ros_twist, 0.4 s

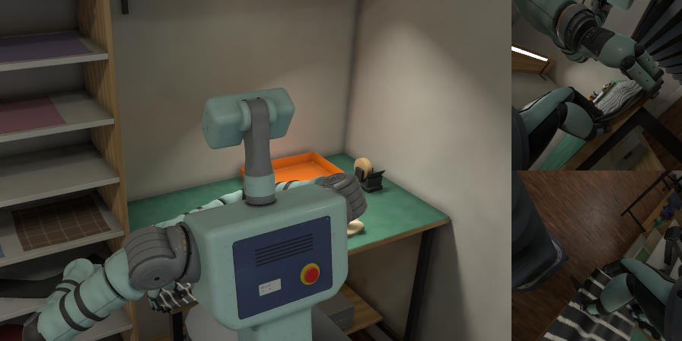R 324 112 8, 0 -57 -82, 1 82 -57, 36, tips 13 16 105, 18 64 105, 3 64 105. L 419 134 13, 0 -62 -79, 1 79 -62, 0, tips 14 -26 104, 18 -38 104, 2 -38 105. Base. Camera -853 535 1013, 78 -44 -44, -48 -88 2

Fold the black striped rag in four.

right_twist: {linear: {x: 0.000, y: 0.000, z: 0.000}, angular: {x: 0.00, y: 0.00, z: 0.00}}
right_gripper: {position: 0.035}
right_thumb: {thumb_x: 0.000, thumb_y: 0.000, thumb_z: 0.000}
right_index: {index_x: 0.000, index_y: 0.000, index_z: 0.000}
right_middle: {middle_x: 0.000, middle_y: 0.000, middle_z: 0.000}
left_twist: {linear: {x: 0.007, y: 0.017, z: 0.001}, angular: {x: 0.00, y: 0.00, z: 0.00}}
left_gripper: {position: 0.000}
left_thumb: {thumb_x: 0.000, thumb_y: 0.000, thumb_z: 0.000}
left_index: {index_x: 0.000, index_y: 0.000, index_z: 0.000}
left_middle: {middle_x: 0.000, middle_y: 0.000, middle_z: 0.000}
cmd_vel: {linear: {x: 0.000, y: 0.000}, angular: {z: 0.000}}
